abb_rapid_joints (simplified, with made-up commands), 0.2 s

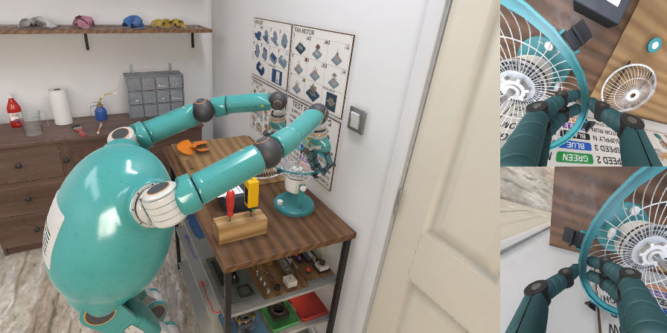R joints 128 36 -91 34 103 -89 -75, 709 -152 224, 20 -4 -98, -17 98 -7, 5, tips 0 -11 145, 12 12 147, -12 11 146. L joints 128 30 -82 43 -87 97 140, 666 77 225, 16 13 -98, -19 98 10, 6, tips 0 12 145, 12 -12 147, -12 -10 146. Torso joints 412. Base. Camera -149 -1028 821, 47 76 -44, 86 -51 3
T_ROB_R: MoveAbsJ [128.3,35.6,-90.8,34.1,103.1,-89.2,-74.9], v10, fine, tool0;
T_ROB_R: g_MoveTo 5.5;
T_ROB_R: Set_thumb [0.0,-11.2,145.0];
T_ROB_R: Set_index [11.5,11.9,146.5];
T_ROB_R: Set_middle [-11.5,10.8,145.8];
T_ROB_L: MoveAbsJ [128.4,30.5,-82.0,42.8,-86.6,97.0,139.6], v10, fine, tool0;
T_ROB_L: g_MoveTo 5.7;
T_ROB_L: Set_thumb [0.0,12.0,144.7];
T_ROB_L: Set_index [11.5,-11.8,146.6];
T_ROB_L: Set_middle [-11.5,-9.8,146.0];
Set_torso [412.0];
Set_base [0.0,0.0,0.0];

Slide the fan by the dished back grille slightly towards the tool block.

T_ROB_R: MoveAbsJ [128.6,36.0,-90.9,34.7,102.9,-89.3,-74.5], v40, fine, tool0;
T_ROB_R: g_MoveTo 0.0;
T_ROB_R: Set_thumb [0.0,14.5,129.8];
T_ROB_R: Set_index [11.5,-9.3,136.1];
T_ROB_R: Set_middle [-11.5,-9.2,135.9];
T_ROB_L: MoveAbsJ [128.8,30.6,-82.1,43.0,-86.8,97.4,139.8], v40, fine, tool0;
T_ROB_L: g_MoveTo 0.0;
T_ROB_L: Set_thumb [0.0,-12.8,130.4];
T_ROB_L: Set_index [11.5,10.4,135.9];
T_ROB_L: Set_middle [-11.5,11.4,135.4];
Set_torso [412.8];
Set_base [0.0,-0.1,0.0];
